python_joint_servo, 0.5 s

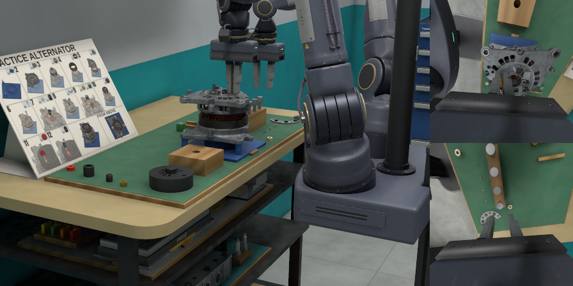R joints 39 22 47 101 -38 71 -66, 434 -278 129, 0 0 -100, 100 -6 0, 30. L joints -59 28 -30 98 -4 68 128, 386 15 175, 0 0 -100, 100 9 0, 5. Torso joints 498. Base. Camera -387 1596 547, 44 -85 -28, -89 -46 1
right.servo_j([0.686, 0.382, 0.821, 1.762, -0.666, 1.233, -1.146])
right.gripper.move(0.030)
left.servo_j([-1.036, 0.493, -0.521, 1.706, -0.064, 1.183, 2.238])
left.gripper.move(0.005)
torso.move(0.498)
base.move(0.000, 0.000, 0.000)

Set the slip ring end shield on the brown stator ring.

left.servo_j([-1.037, 0.496, -0.521, 1.717, -0.067, 1.165, 2.240])
left.gripper.move(0.000)
